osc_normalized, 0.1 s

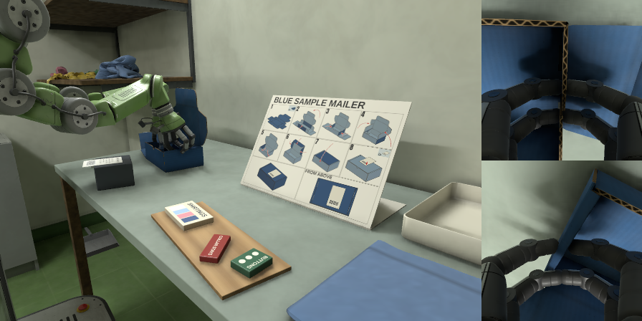R 536 -77 864, 33 -16 -93, -31 91 -26, 8, tips 19 -9 132, 18 14 130, -18 5 129, -18 -5 129. L 545 146 825, 1 -1 -100, 8 100 -1, 0, tips 18 8 129, 18 -6 129, -18 -7 130, -18 7 130. Base. Camera 27 -1114 1141, 57 78 -27, 80 -60 -2

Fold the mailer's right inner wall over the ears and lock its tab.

[0.002, 0.000, 0.004, 0.061, -0.116, -0.004, 1.00, 0.000, 0.000, 0.000, 0.000, 0.000, 0.000, 0.000, 0.000, 0.000, 0.000, 0.000, 0.000, 0.000, 0.000, 0.000, 0.000, 0.000, 0.000, 1.00, 0.000, 0.000, 0.000, 0.000, 0.000, 0.000, 0.000, 0.000, 0.000, 0.000, 0.000, 0.000, 0.000, 0.000, 0.000]
